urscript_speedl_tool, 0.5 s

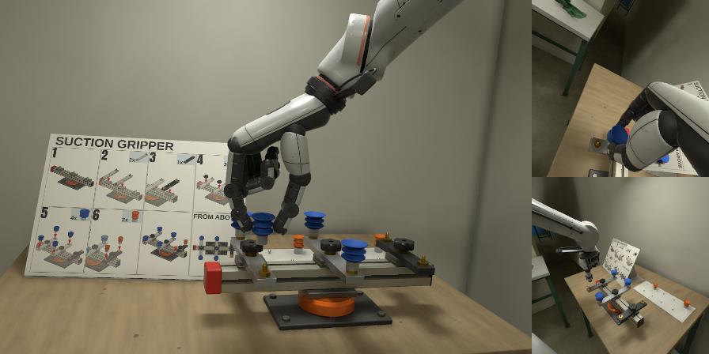R 6 175 678, 1 100 0, -100 1 4, 16, tips 22 40 177, 22 90 178, 10 64 89, -14 60 80, -31 59 72. Base. Camera 363, 1 16 99, 100 -6 0

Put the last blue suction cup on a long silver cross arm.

speedl(in_tool([0.001, 0.000, 0.005, 0.00, 0.00, 0.00]), a=5)
rq_move(254)
set_thumb([0.000, 0.000, 0.000])
set_index([0.000, 0.000, 0.000])
set_middle([0.000, 0.000, 0.000])
set_ring([0.000, 0.000, 0.000])
set_little([0.000, 0.000, 0.000])
set_base([0.000, 0.000, 0.000])
